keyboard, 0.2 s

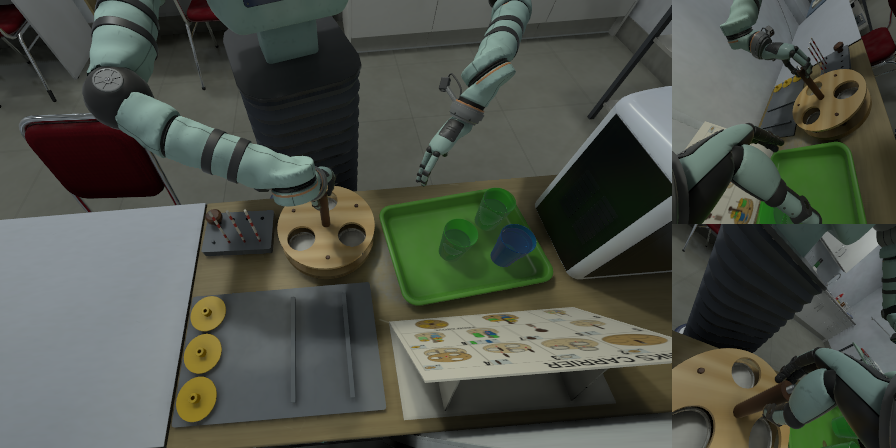R -55 582 431, 1 100 0, 42 -1 91, 28, tips 12 19 105, 20 60 105, 5 60 105. L 193 553 489, 0 100 0, 65 0 76, 81, tips 13 10 103, 18 -89 104, 3 -89 105. Base. Camera 756, -4 85 53, 100 4 0

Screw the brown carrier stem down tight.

R> q24 x1 L> d1
